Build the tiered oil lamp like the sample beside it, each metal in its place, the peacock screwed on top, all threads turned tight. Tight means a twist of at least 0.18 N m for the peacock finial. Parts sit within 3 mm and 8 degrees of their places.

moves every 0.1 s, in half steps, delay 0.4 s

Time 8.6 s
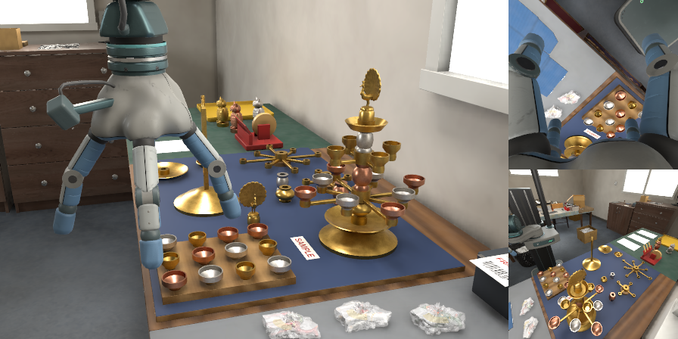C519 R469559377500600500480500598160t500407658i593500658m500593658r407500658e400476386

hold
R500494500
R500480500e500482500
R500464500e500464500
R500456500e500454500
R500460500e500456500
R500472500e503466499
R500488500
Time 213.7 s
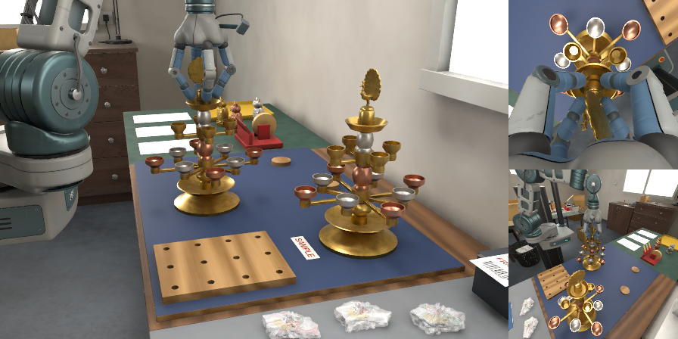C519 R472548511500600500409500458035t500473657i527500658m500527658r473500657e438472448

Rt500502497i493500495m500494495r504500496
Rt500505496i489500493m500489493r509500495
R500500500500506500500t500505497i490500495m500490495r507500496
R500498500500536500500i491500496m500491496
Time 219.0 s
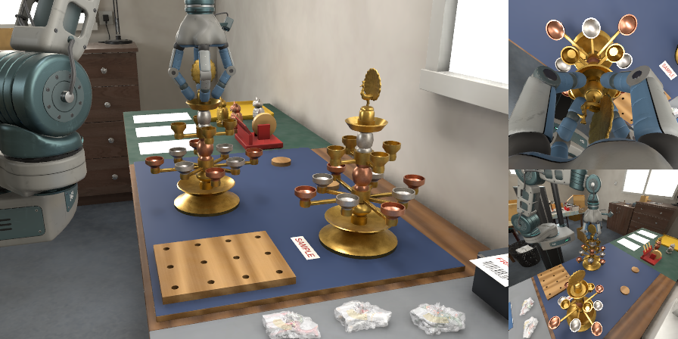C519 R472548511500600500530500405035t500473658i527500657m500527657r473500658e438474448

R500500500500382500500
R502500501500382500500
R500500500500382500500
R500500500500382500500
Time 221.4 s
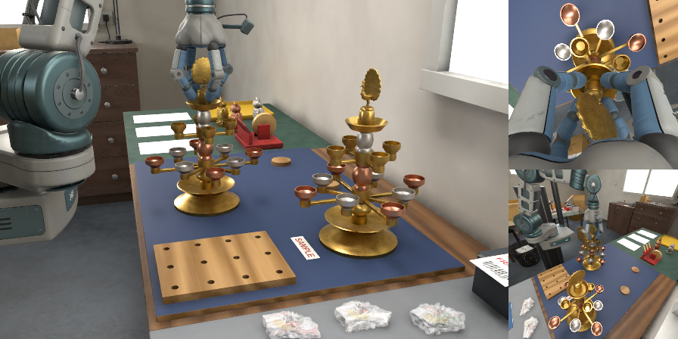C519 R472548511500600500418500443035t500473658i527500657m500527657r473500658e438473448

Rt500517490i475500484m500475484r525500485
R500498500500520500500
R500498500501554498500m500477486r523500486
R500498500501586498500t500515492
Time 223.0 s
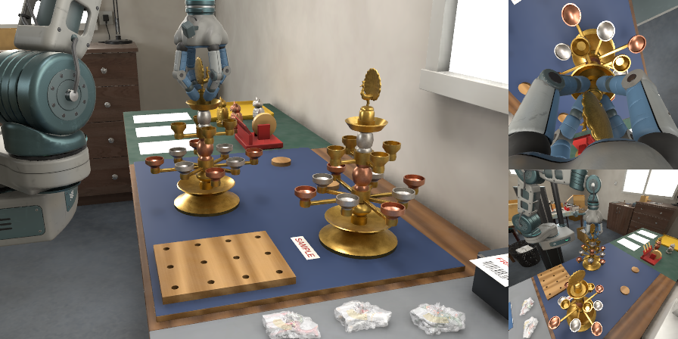C519 R472549511500600500450500587019t500481656i519500657m500519656r481500656e438473448

R500496500500620500500
R500496500500618500500
R500496500500618500500
R500496500500620500500
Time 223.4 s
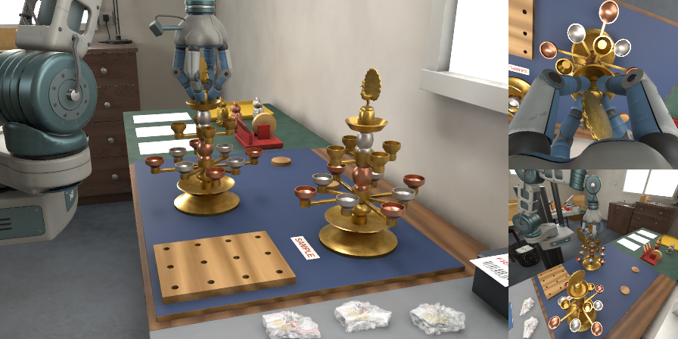C519 R472549511500600500534500594019t500481656i519500657m500519656r481500656e438473448

R500496500500620500500
R502496501501618498500e497504498
R500496500501618498500
R500496500500620500500
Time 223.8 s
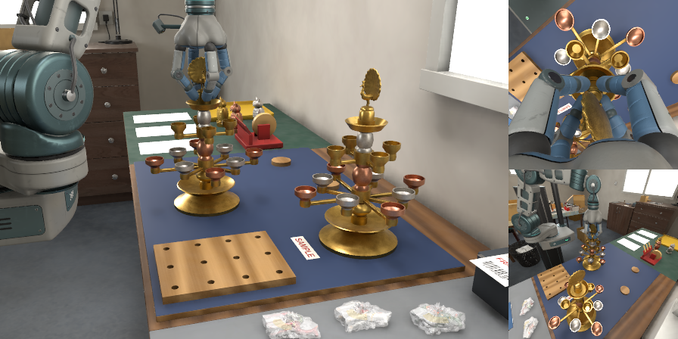C519 R472549511500600500589500545019t500481656i519500657m500519656r481500656e438473448

R502496501500620500500t500512494i479499488m501480489r519499489
R502496501501610498500t500509496i483499491m501484492r515499492
R500496500501592498500t500511495i481499489m501482490r518499490
R500496500500562500500t500513494i478499487m501479488r521499488
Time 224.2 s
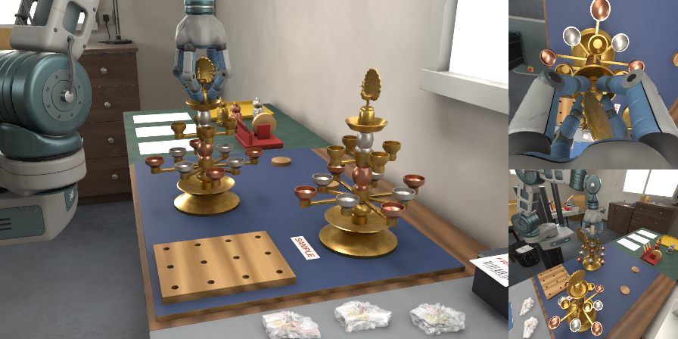C519 R472549511500600500587500452019t500481656i519500657m500520656r481500656e438474448

R500496500500530500500t500515492i476499485m501476486r523499486
Ri476499485m501476486r523499486
Ri476499486m501476486r523499487
Ri476499485m501476486r523499487
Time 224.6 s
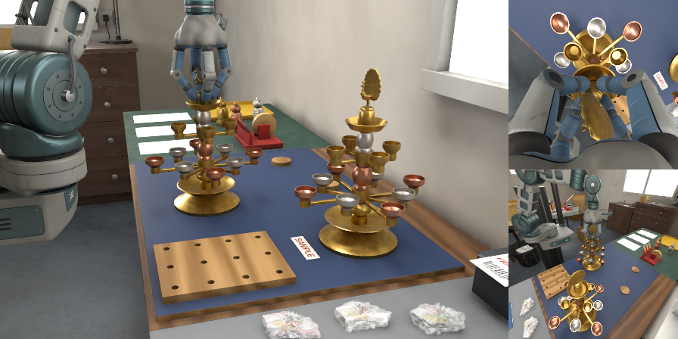C519 R472549511500600500529500404020t500481657i520500657m500520657r480500657e438474448

R500496500500500500500
R500496500500480500500
R500496500500458500500e498504499
R500496500500448500500
R500496500502448501500
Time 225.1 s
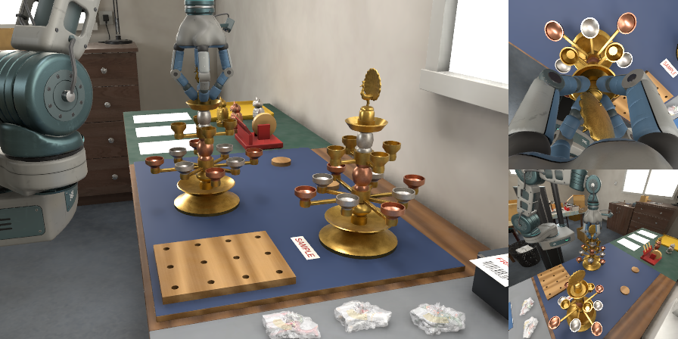C519 R472549511500600500517500402020t500481656i520500657m500520656r481500656e438474448

R500496500502466501500
R500496500500490500500
R500496500500522500500
R500496500500542500500t500514493i477499486m501477486r523499487
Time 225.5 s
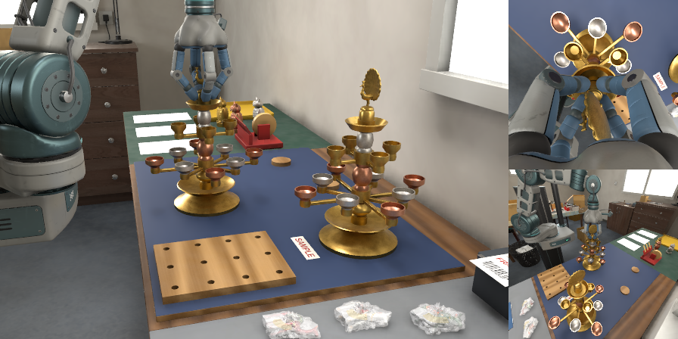C519 R472549511500600500541500409019t500481656i519500656m500519656r481500656e438474448

R500496500501534498500i477499486m501477486r523499487
Rt500512495i479499488m501479488r521499489
Rt500514493i477499486m501477486r523499487
Ri476499486r523499487
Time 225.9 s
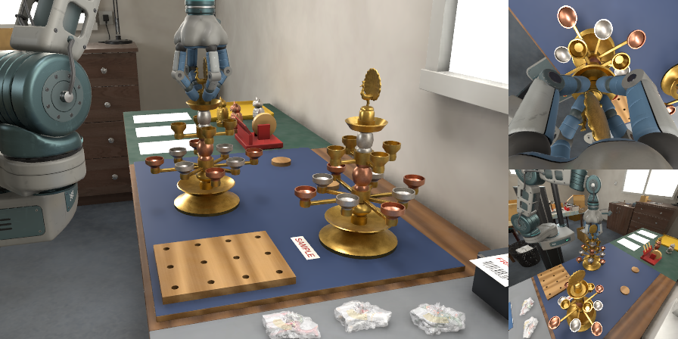C519 R472549511500600500548500412019t500481656i519500656m500519656r481500656e438474448

Ri476499486r523499487
Rt500507497i488499494m500488494r512499494
Rt500500501i501500500m500500501r499500500
R500496500t500498500i502500500m500502500r498500500
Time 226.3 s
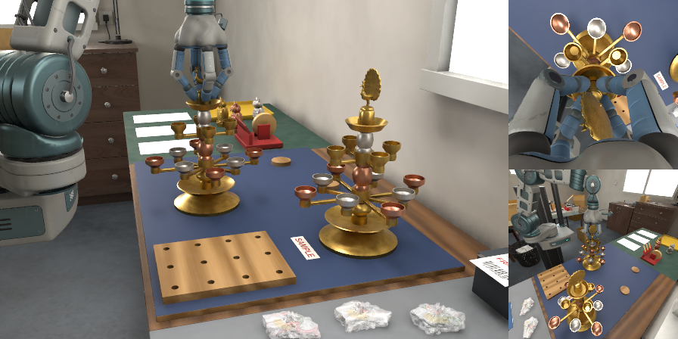C519 R472549511500600500535500406020t500481656i519500656m500519656r481500657e438474448

Rt500496500i504500500m500504500r496500500
Rt500489499i510500500m500510499r490500500
Rt500485500i514500501m500515500r485500500
Rt500489500m500512500r488500500
hold
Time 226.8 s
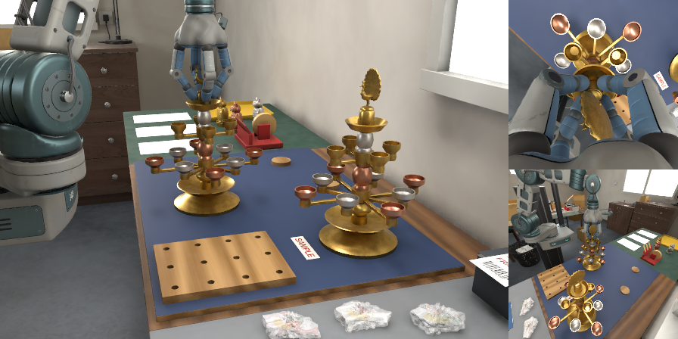C519 R472548511500600500535500406024t500479657i521500657m500522657r478500657e438474448

Ri503500500r498500500
Rm500501501
R500496500t500489501i512500500m500511501r489500501
R500490500r489500500
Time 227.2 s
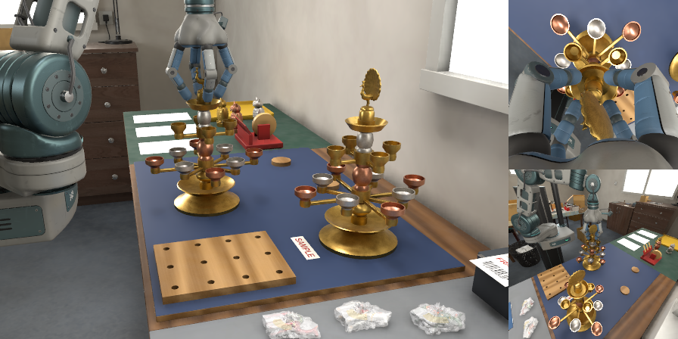C519 R472548511501600500534500406052t500465657i534500658m500535657r465500657e438474448

R500476500t500491500m500509500r491500500
R500460500
R500436500
R500412500
R501408498t500496500i504500500m500504500r495500500
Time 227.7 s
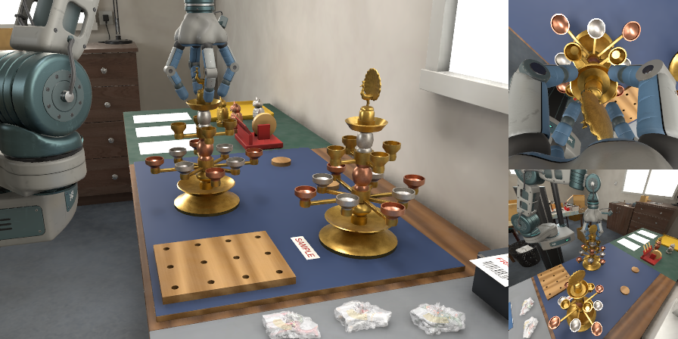C519 R472547511500600500534500406068t500456658i544500658m500543658r457500658e438474448

R502420497499498502500
R515436483499492502500
R532452461498484499500e508484486
R548460438498476499500e507484476
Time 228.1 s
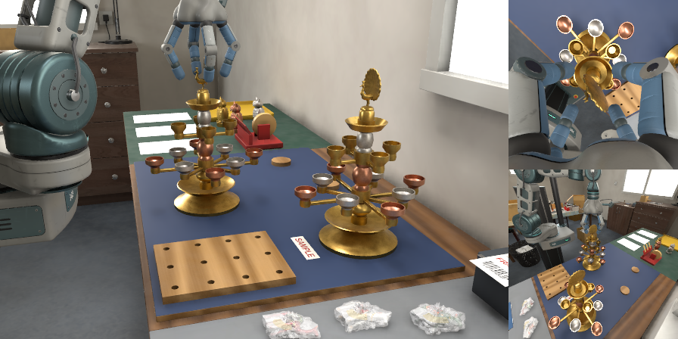C519 R472534511501600501534500406076t500453657i547500658m500547658r453500657e437472447

R557462427500472500500e506494474
R560464426500470500500
R557468427500472500500
R549478441500476500500
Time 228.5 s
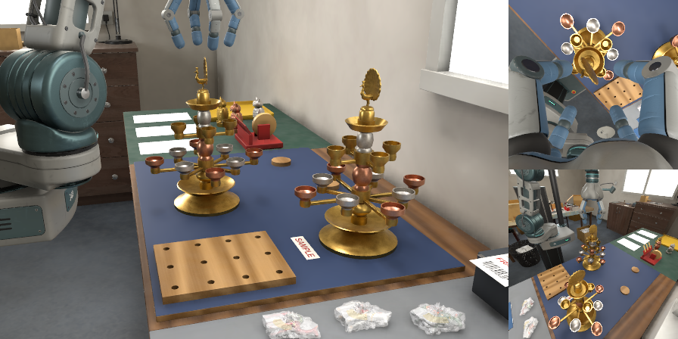C519 R476520507500600500540500408083t500449657i551500658m500551658r449500657e439470446

R533488459498484499500
R519496476498490499500
hold
hold
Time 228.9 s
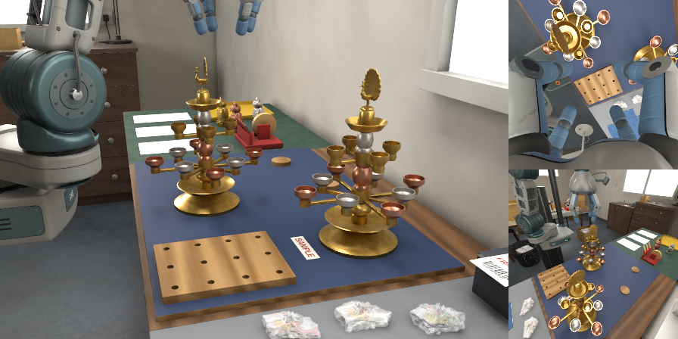C519 R488512491500600501558501419083t500449657i551500658m500551658r448500657e440469441

R500500500
R500500500
hold
hold
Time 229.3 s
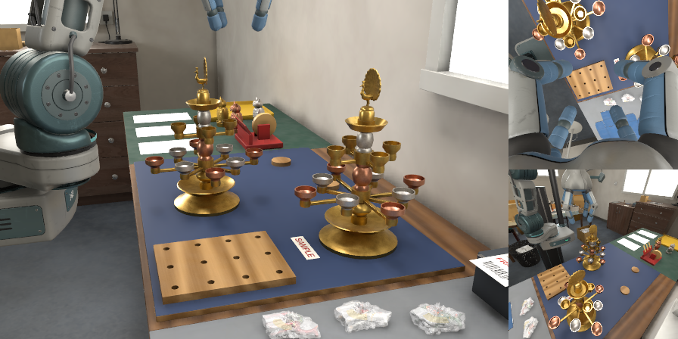C519 R492511485500600501565501424083t500449657i551500658m500551658r448500657e442469439

hold
R500502500
hold
hold
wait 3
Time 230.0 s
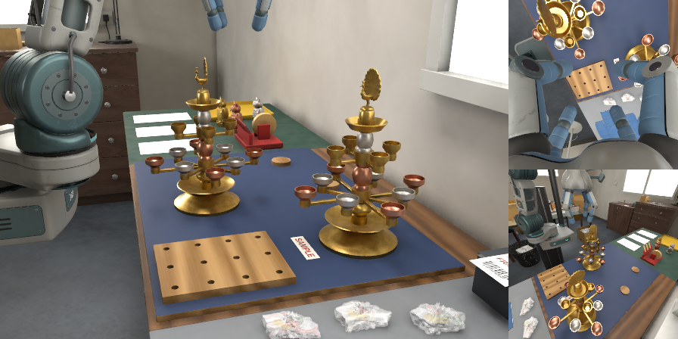C519 R492511485500600501565500424083t500449657i551500658m500551658r448500657e442469439

hold
hold
hold
hold
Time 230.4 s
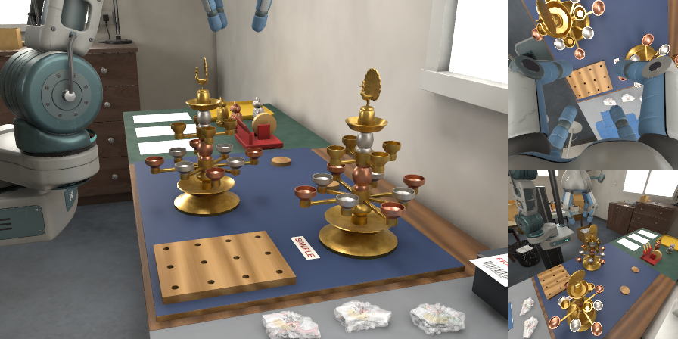C519 R492511485500600501565500424083t500449657i551500658m500551658r448500657e441469439

hold
hold
hold
hold
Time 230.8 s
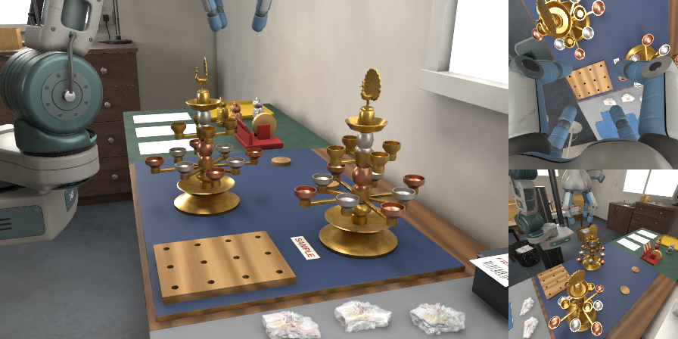C519 R492511485500600501565500424083t500449657i551500658m500551658r448500657e441469439

done
